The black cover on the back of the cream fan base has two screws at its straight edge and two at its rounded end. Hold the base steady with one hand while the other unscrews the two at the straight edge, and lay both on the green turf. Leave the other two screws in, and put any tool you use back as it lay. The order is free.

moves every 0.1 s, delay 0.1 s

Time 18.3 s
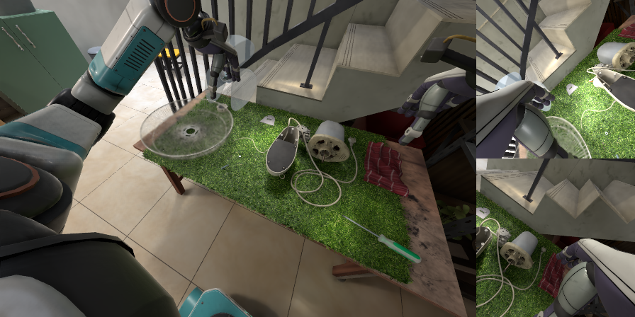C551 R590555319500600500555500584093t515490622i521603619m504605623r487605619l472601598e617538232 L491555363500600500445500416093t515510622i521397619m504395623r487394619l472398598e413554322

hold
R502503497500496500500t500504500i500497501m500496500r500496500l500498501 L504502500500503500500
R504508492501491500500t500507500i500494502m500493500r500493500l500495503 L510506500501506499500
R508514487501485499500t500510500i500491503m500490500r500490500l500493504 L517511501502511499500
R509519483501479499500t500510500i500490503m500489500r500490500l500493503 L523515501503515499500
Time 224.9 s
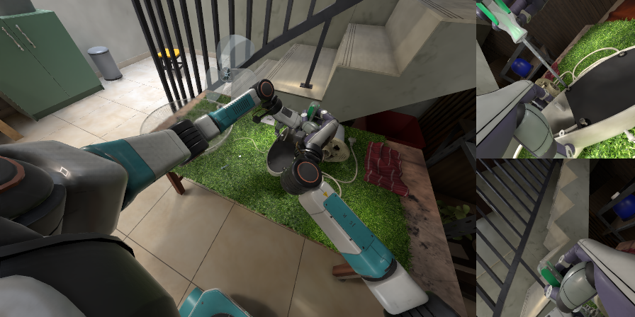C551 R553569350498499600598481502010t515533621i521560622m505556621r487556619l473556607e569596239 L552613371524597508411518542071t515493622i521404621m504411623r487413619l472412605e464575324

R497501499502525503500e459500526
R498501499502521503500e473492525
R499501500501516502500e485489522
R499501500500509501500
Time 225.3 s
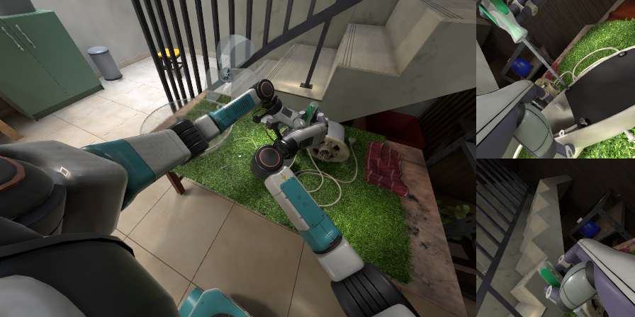C551 R554569350532496595594486468010t515533621i522560622m505556621r487556619l473556607e557594249 L552613371524597508411518542071t515493622i521404621m504411623r487413619l472412605e465575324

hold
hold
hold
R501503500e504498501
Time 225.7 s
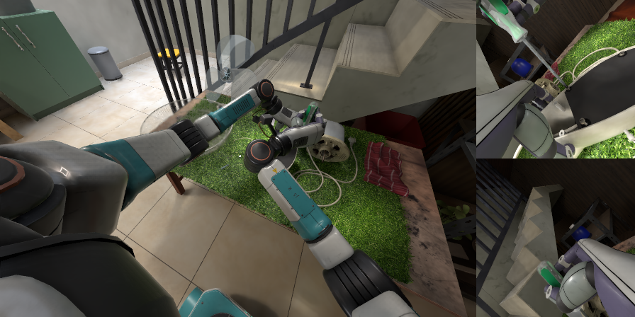C551 R554569350537496593592487463010t515533621i522560622m505556621r487556619l473556607e556594250 L552613371524597508411518542071t515493622i521404621m504411623r487413619l472412605e465575324

R501505501499498500500e509497500
R502505501498491499500t501528486m500492495e519500492
R503504501497483497500e530503482
R504503501497475496500e543501474
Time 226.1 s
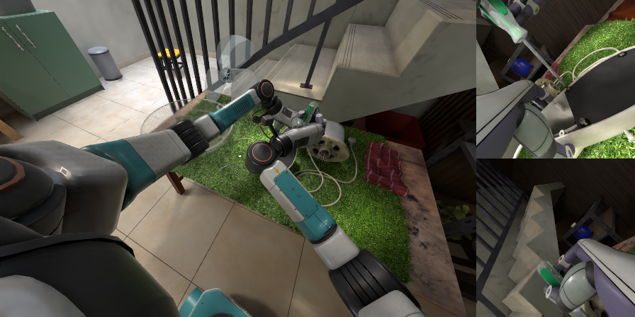C551 R554569350529496596595486471010t516533621i522560622m505556621r487556619l473556607e563593247 L552613371524597508411518542071t515493622i521404621m504411623r487413619l472412605e465575324

R503503501497470495500e553495470
R503503501496466495500e552493465
R503504502496465495500e542495462
R502503502497465494500e539490465
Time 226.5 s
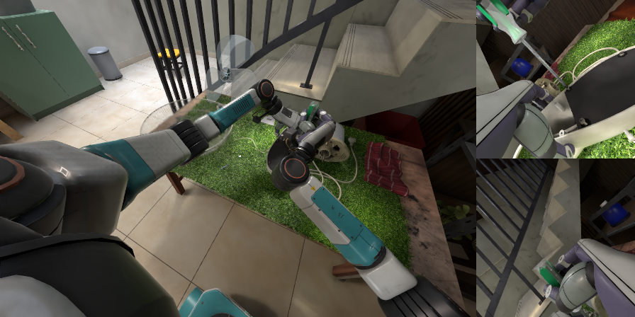C551 R554569351491499600597479508010t516533621i522560622m506555621r487556619l473556607e579591238 L552613371523597508411518542071t515493622i521404621m504411623r487413619l472412605e465575324

R502503502497465494500
R502503501496465495500
R502503501496466495500
R502503501497469495500
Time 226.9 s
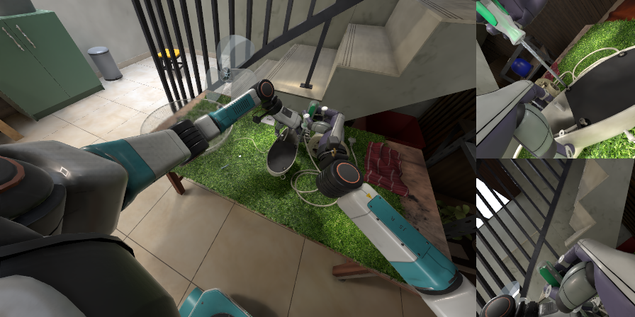C551 R553569352445505583579473554010t516533621i522560622m506555620r487556619l473556607e595584228 L552613371523597508411518542071t515493622i521404621m504411623r487413619l472412605e465575324

R501503501497472496500
R501504501497474496500
R501504501498475496500
R500504501498476496500e497494517 Li499505501m500507500r501502500
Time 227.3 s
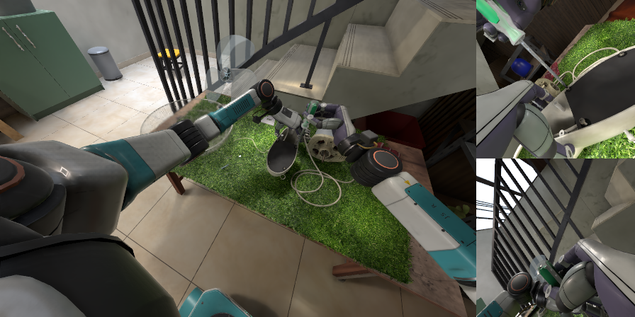C551 R552569352416512554549472582010t516533621i522560622m506555620r487555619l473556607e602576229 L552613371523597508411518542071t515493622i521404621m504411623r487413619l472412605e465575324

R500504501497477496500e495492521
R500504501497476496500e494487527
R499505501498475495500e491483533
R499505502498473495500e486479541
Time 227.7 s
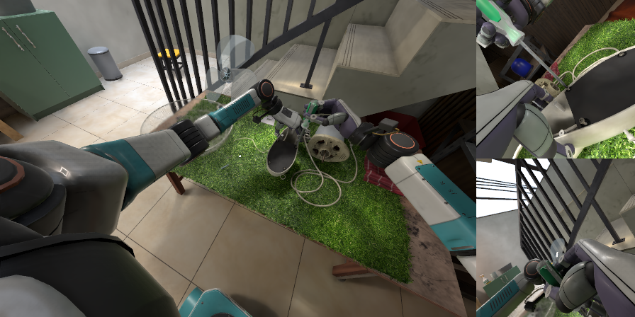C551 R552569352403518518512473595010t517533621i522560622m506555620r487555619l473556607e599570242 L552613371523597508411518542071t515493622i520404621m503411623r488413619l472412605e465575324

R499505501497472495500
R499505501498475495500
R499504500498480496500
R499502498499488498500
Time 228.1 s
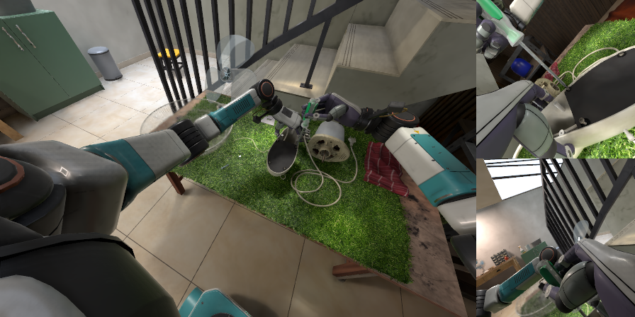C551 R551569352405524482476475594010t517533621i522560622m506555620r487555619l473556607e589559261 L552613371523597509411518542071t515493622i520404621m503411623r488413619l472412605e465575324

R500500497500496499500
R502500496500505500500
R502501497501512501500
R502501496502518503500
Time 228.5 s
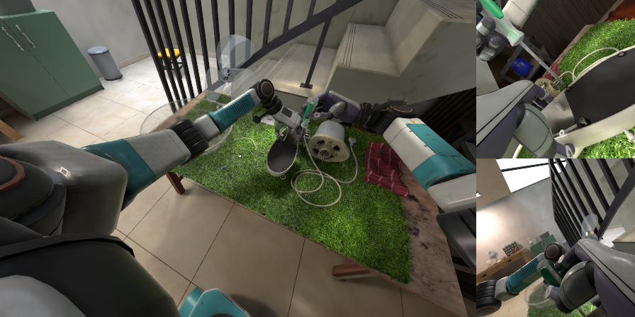C551 R551569351405524482476476594010t516533621i522560622m506555620r487555619l473556607e592561256 L552613371523597508411518542071t515493622i521404621m503411623r488413619l472412605e464575324

R502501496502522503500t499528487r501495498
R502501495502523503500
R501501495502522503500
R501500496502520503500
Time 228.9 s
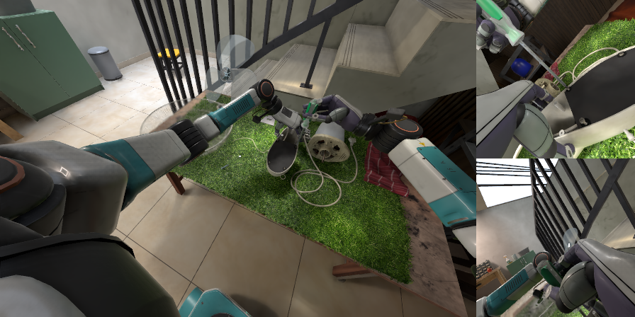C551 R551569351403520513508473596010t516533621i522560622m506555620r488556619l473556607e600570240 L552613371523597508411518542071t515493622i521404621m503411623r488413619l472412605e464575324

R501500496502519503500
R500501496502519503500
R500500496501518503500
R500500497501518503500
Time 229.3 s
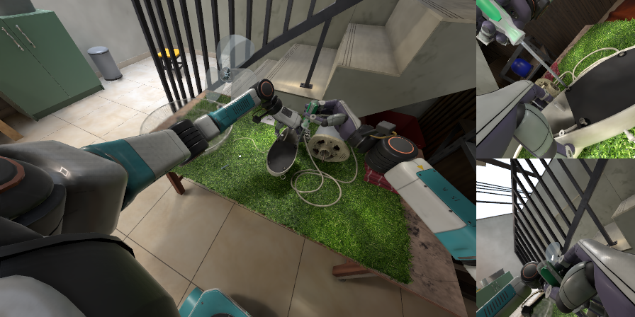C551 R552569351409515538533472590010t516533621i522560622m506555620r488556619l473556607e602574232 L552613371523597508411518542071t515493622i521404621m503411623r488413619l472412605e464575324

R500500497502519503500
R499500497502521503500
R499500497502523503500e497505496
R499500497502524503500
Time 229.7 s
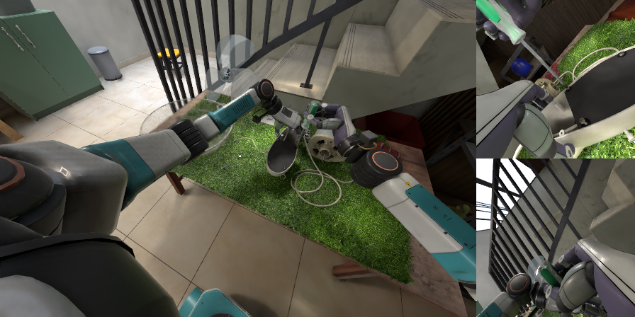C551 R552569351426510566562472574010t516532621i522560622m506555620r488556619l473556607e602577227 L552613371524597508411518542071t515493622i521404621m503411623r488413619l472412605e464574324

R499500497502526504500
R499500497502527504500e475524509
R499500498502528504500t500529487m499493497r500494497
R498500498502529504500e460526517
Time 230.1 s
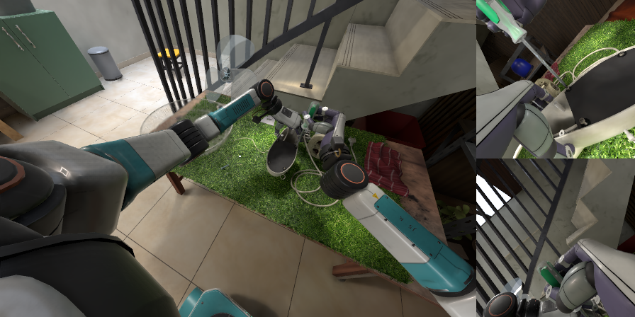C551 R553568351456504590586475544010t515532621i522560622m505555620r488556619l473556607e592586230 L552613371524597508411518542071t515493622i521404621m503411623r488413619l472412605e464575324

R497500498503530504500
R498500498503530504500e452519524
R498500499502529504500t501529486m501492496
R498500500502527504500
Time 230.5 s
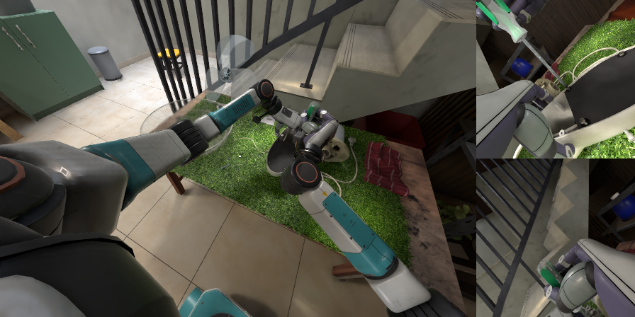C551 R553569350493499600598479507010t515532621i522560622m504555621r487556619l473556607e577593237 L552613371524597508411518542071t515493622i521404621m503411623r488413619l472412605e464575324

R497501499501525504500e457501526
R497501499501521503500e471494525
R498501500501516502500e483490522
R500501500500509502500
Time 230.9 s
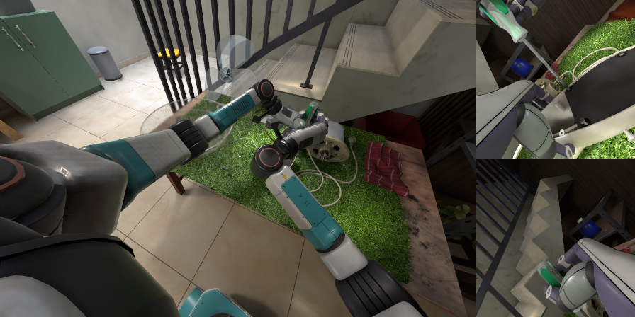C551 R554569350532496595594486468010t515532621i522559622m505555621r487556619l473556607e558593250 L552613371524597508411518542071t515493622i521404621m503411623r488413619l472412605e464575324

Li501505501m501508499r499502500
hold
hold
R500503500e504498501
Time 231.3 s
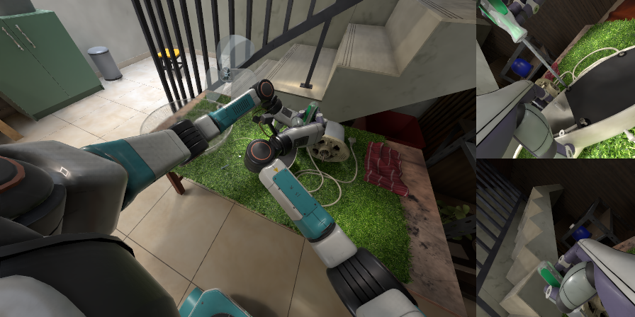C551 R554569350537496593592487463010t515532621i522559622m505555621r487556619l473556607e557593251 L552613371524597508411518542070t515493622i521404621m504411623r487413619l472412605e464575324

R500505500500499499500e508497501
R501505500499492498500e518500492
R503504501497483498500e531502482
R504503502496475497500e544500474
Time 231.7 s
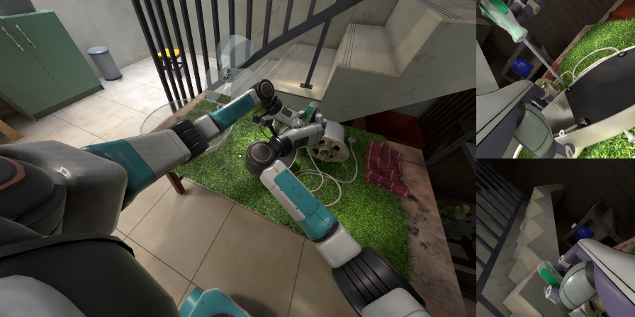C551 R554569350532495594593486467010t516532621i522559622m505555621r487556619l473556607e561592250 L552613371524597508411518542070t515493622i521404621m504411623r487413619l472412605e465575324

R504503502497469495500
R504504502497466495500e547497462
R503504502496465495500e538499459
R502504501496464494500e533496462
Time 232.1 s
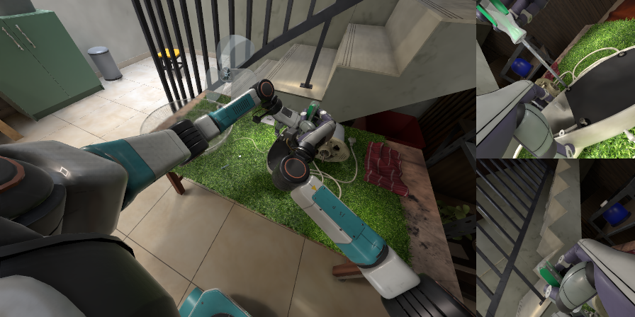C551 R554569351491498600597479508010t516532621i522560622m505555621r487555618l473556607e580591238 L552613371523597508411518542071t515493622i521404621m504411623r487413619l472412605e464575324

R502504501496464494500
R502503501497466495500
R501503502497468495500
R501503502497469495500
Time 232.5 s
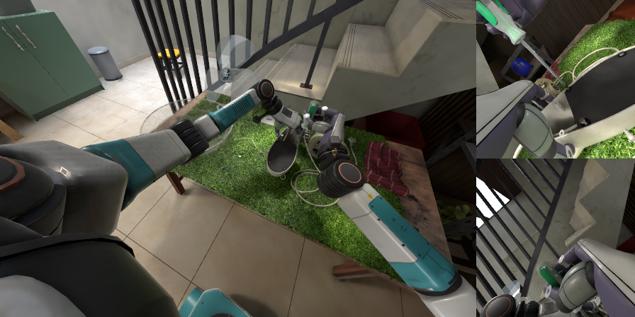C551 R553569352444505583579473555010t516532621i522559622m505555621r487555618l473556607e595585227 L552613371523597508411518542071t515493622i521404621m504411623r487413619l472412605e464575324

R502504501497471495500
R502504501497474496500
R501504501497476496500
R500504501497477496500e500490517
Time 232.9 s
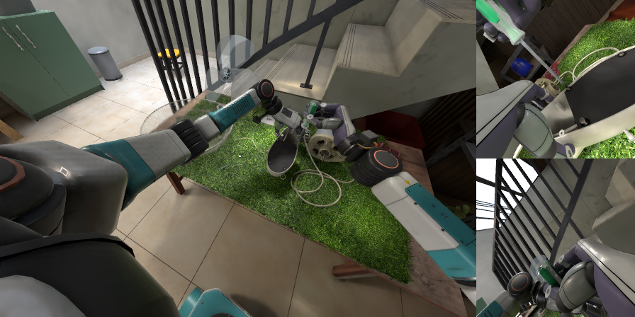C551 R552569352416511553549471582010t516532621i522560622m505555621r487555618l473556607e601577229 L552613371523597509411518542071t515493622i521404621m504411623r487413619l472412605e464575324

R500504501498477496500
R500505501498476495500
R500505501497475495500
R499505502497473495500
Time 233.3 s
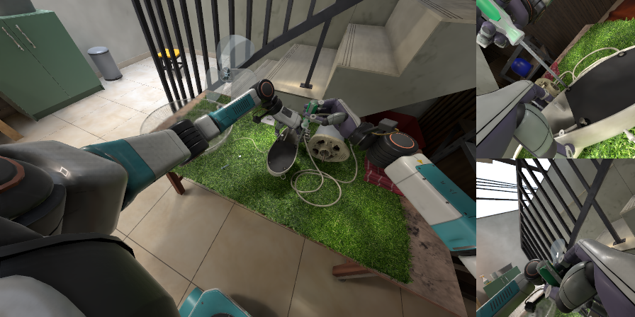C551 R551569352403518518512472595010t517532621i522560622m505555620r487555618l473556607e600569242 L552613371523597509411518542071t515493622i521404621m504411623r487413619l472412605e464575324

R499505502497472495500
R499505501498475495500
R500505499498480496500
R500502498499488497500
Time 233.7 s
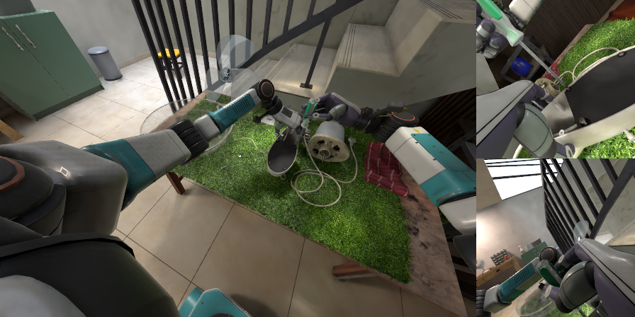C551 R551569352404523485479475595010t517532621i522560622m505555620r487555618l473556607e592561257 L552613371523597509411518542071t515493622i521404621m504411623r487413619l472412605e465575324

R500500497499496499500
R501501497500505500500
R502501497501512501500
R502501496502518502500
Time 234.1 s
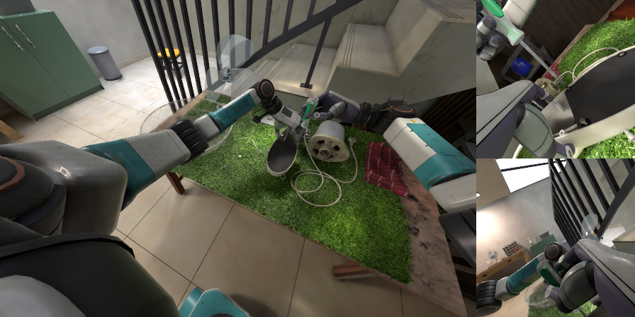C551 R550569351405524482476476594010t516532621i522559622m505555620r487555618l473556607e593560256 L552613371523597508411518542071t515493622i521404621m504411623r487413619l472412605e464575324

R502501496502522503500
R502501496502523504500
R502501496502522504500 Lt500486499i499505501m500507499r501501500
R502501496502520503500
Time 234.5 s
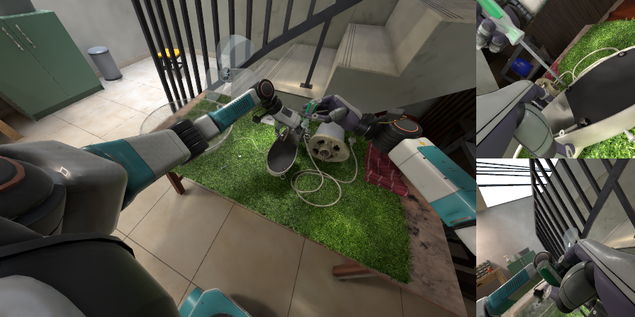C551 R551569352403519513507473596010t516532621i522560622m505555621r487555618l473556607e601569240 L552613371523597508411518542071t515493622i521404621m504411623r487413619l472412605e464575324

R501501496502519502500
R500501496501519502500
R500501496501519503500
R500501496502519503500
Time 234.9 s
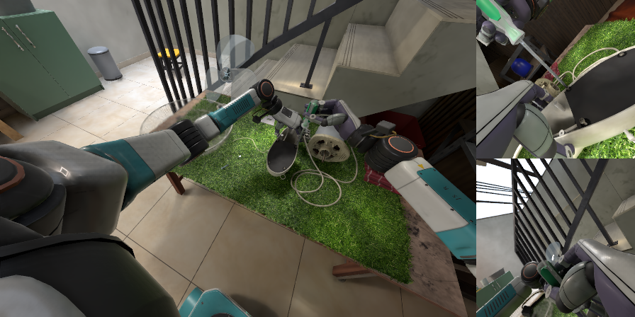C551 R552568352409516537532472590010t516532621i522559622m505555621r487555618l473556607e603573232 L552613371523597508411518542071t515493622i521404621m504411623r488413619l472412605e464575324

R500500496502519503500
R499500497502521503500
R499500497502522503500e495509495
R499500496502524503500
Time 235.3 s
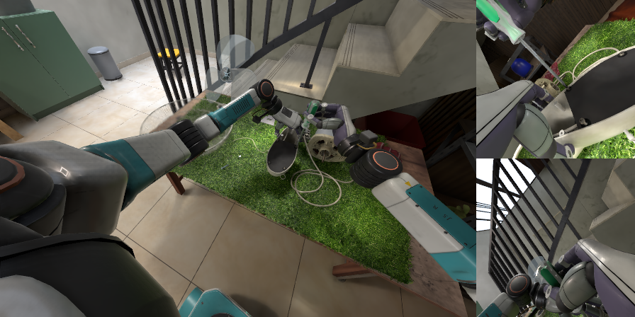C551 R552568351423510563559472576010t516532621i522559622m505555621r487555618l473556607e602577227 L552613371523597508411518542071t515493622i521404621m504411623r488413619l472412605e464575324

R499501496502526504500
R498501497502527504500e473524508
R498501498502528504500
R498501498502529504500e460525516
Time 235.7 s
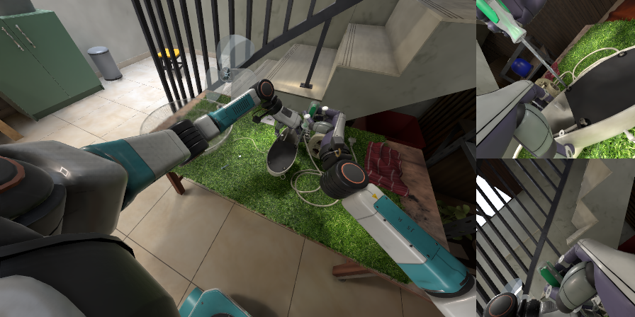C551 R553568351456503590586475543010t516532621i522559622m505555621r487556618l473556607e590588229 L552613371523597508411518542071t515493622i521404621m504411623r488413619l472412605e464575324

R498500498502529504500
R498500498502529505500
R498500499502530505500e449514526
R497500499502528504500
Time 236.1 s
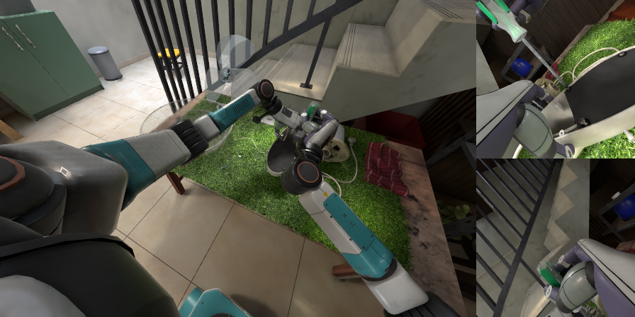C551 R553569350492499600598480508010t515532621i522559622m505555621r487556618l473556607e575595236 L552613371524597508411518542071t515493622i521404621m504411623r488413619l472412605e464575324

R497501499502525503500
R498501499501521503500e471494524
R498501500501516503500e485488523
R499501500500509501500
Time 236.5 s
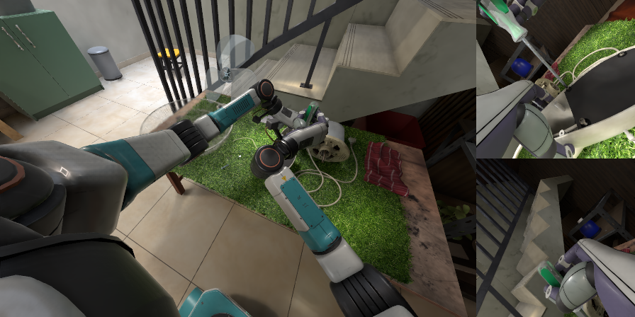C551 R554569350529496596594485471010t515532621i522559622m505555621r487556618l473556607e558596246 L552613371524597508411518542071t515493622i521404621m504411623r488413619l472412605e464575324

hold
Lt502486500r500502500
hold
hold
R501503501500500501500e503498501
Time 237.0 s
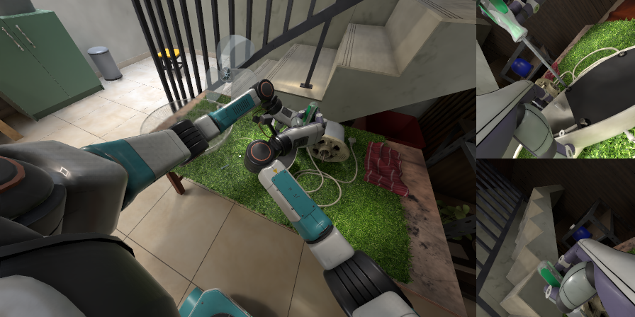C551 R554569350537496593592486463010t516532621i522559622m505555621r487556618l473556607e556594250 L552613371523597508411518542071t515493622i521404621m504411623r488413619l472412605e464575324

R501505501500498501500e508498501
R502505501498491499500e518500492
R503504501497483497500e530502482
R504504501497476496500e543501474
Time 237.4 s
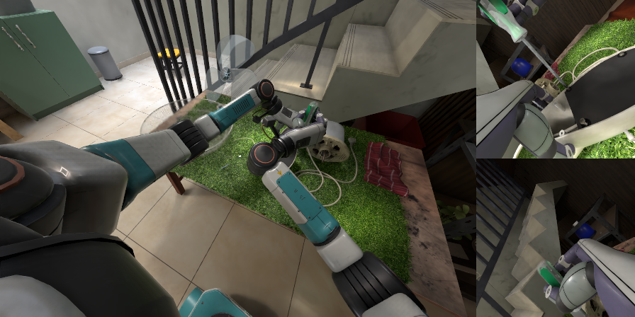C551 R554569350529496596595485471010t516532621i522559622m505555621r487556618l473556607e560593249 L552613371523597508411518542071t515493622i521404621m504411623r488413619l472412605e465575324

R504503502497470495500e553495470
R504504502496466495500e552493465
R503504502496465495500e542495461
R502504502496464495500e539491465
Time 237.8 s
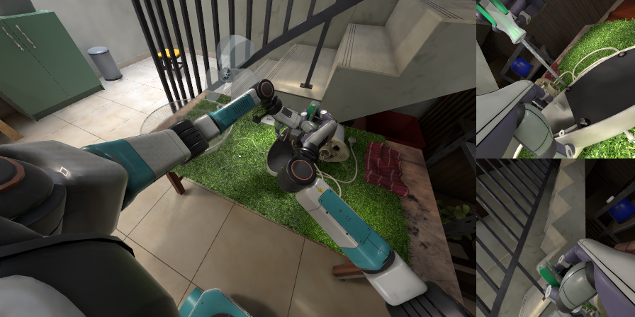C551 R554569351485499599597478514010t516532621i522559622m505555621r487555618l473556607e579591238 L552613371523597508411518542071t515493622i520404621m504411623r488413619l472412605e465575324

R502503502496464494500e542479475
R502503501497466494500
R502503501497467495500e533471491
R502503502497469496500
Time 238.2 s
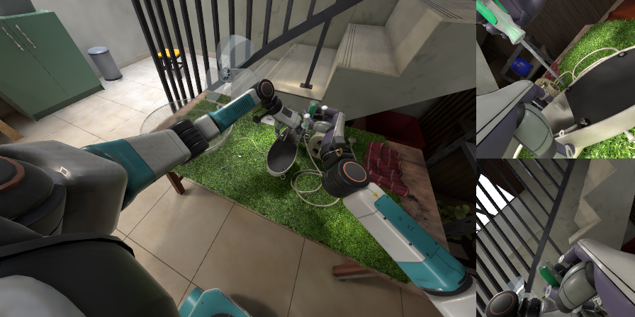C551 R552569352440505580576472559010t516532621i522559622m505555620r487555618l473556607e595584227 L552613371523597508411518542071t515493622i520404621m504411623r488413619l472412605e465575324

R502504502497472495500
R501504501497474495500
R501504501497475496500
R501504501497476496500 Lt501486499i501505501m500508500r500501500
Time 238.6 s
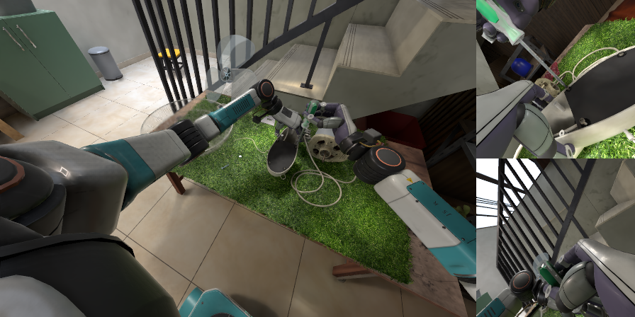C551 R552569352412513546541471587010t517532621i522559622m505555620r487555618l473556607e602575230 L552613371523597509411518542071t515493623i520404621m503411623r487413619l472412605e465575324

R501505500498477496500e496492520
R501505501498477496500e493490526
R500505502497475495500e490484533
R500505502497473495500t499530486i498487496m499492496r502495498
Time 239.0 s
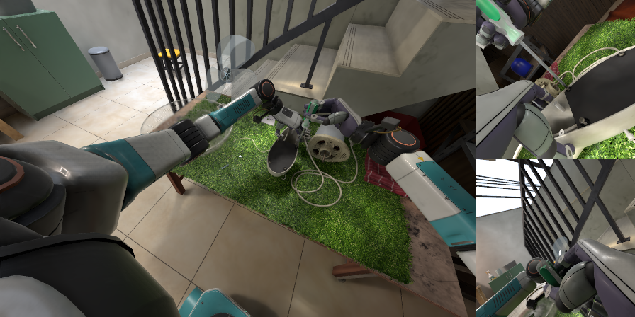C551 R552569352403519513508473596010t517532621i522560622m505555620r487555618l473556607e599570242 L553613371523597509411517542071t515493622i521404621m503411623r487413619l472412605e465575324

R499505501497472495500
R499505500498475495500
R499505499498480496500m501493496r501497499
R500503498499488498500
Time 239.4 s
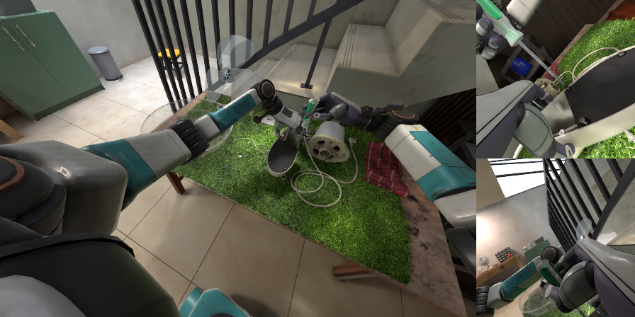C551 R551569352405524482476475594010t517533621i520560622m503555620r488555618l473556607e592561256 L553613371523597509411517542071t515493622i521404621m503411623r487413619l472412605e465575324

R500501497499496499500
R501501498500505500500
R501501498501512501500
R501501497501518502500
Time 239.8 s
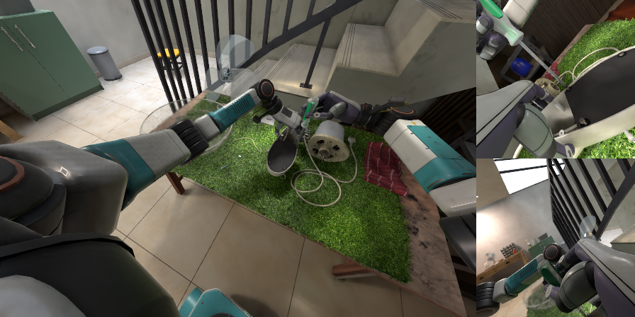C551 R551569351405524482476476594010t516533621i520560622m504555620r489556619l473556607e590559260 L552613371523597509411518542070t515493622i521404621m503411623r487413619l472412605e465575324

R502501496502522503500
R502501496502522504500
R502501496502522504500
R501501495502521503500
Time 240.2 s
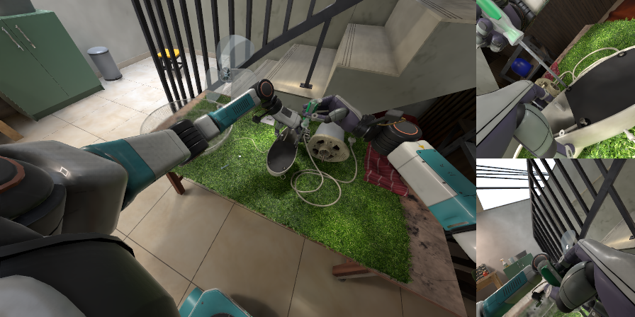C551 R551569352403519513507473596010t516533621i520560622m504555620r489556619l473556607e599568244 L552613371523597508411518542070t515493622i521404621m503411623r487413619l472412605e464575324

R501501494502520503500
R501501496501519503500
R500501497501518503500
R500501496502518503500
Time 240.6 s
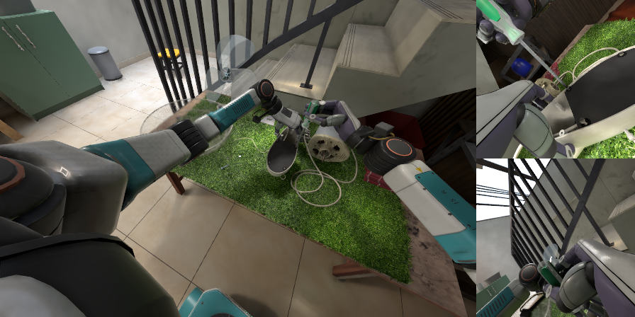C551 R552568352410515541536472589010t515533621i520560622m504555620r489556619l473556607e602574232 L552613371523597508411518542070t515493622i521404621m503411623r487413619l472412605e464575324

R500501496502519503500
R499500496502521503500
R499500497502522503500e499504496
R499500496502524503500
